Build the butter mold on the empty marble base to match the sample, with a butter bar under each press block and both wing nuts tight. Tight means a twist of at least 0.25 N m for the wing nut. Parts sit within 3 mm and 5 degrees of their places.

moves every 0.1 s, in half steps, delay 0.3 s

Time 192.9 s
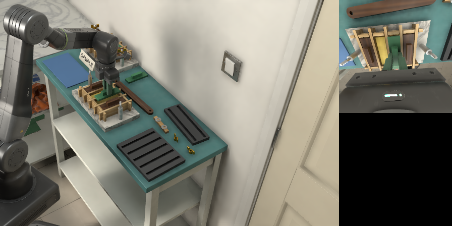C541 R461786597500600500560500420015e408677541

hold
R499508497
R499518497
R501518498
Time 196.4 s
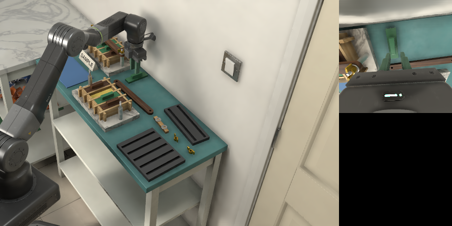C541 R487794651500600500559500419028e429716581

hold
hold
R501508498
R501520498500498500500
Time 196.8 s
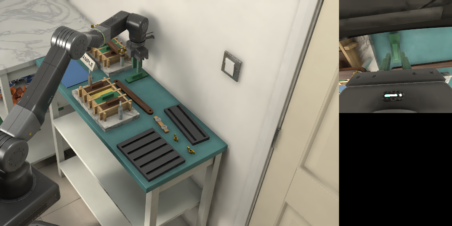C541 R488795653500600500559500419028e430718582

R501528498
R498530499
R499526497
R499518497
R501510498
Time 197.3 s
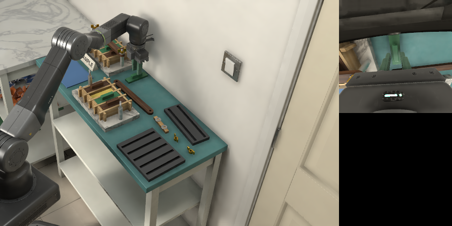C541 R488800653500600500560500420028e431720583

R498506499
hold
hold
hold
